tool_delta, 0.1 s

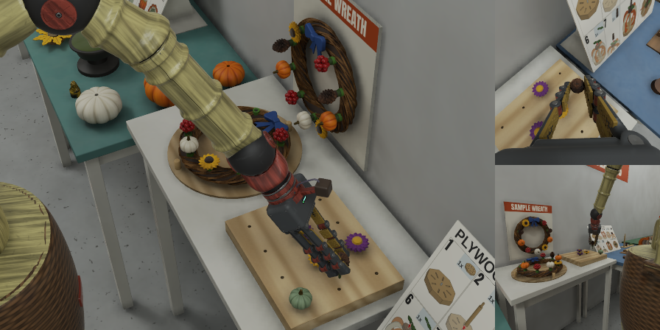R 130 1062 858, 55 81 -19, -32 0 -95, 30. Base. Camera 1151, -2 69 72, 100 3 0

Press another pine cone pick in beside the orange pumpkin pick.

R508485469502500498470 B500500500
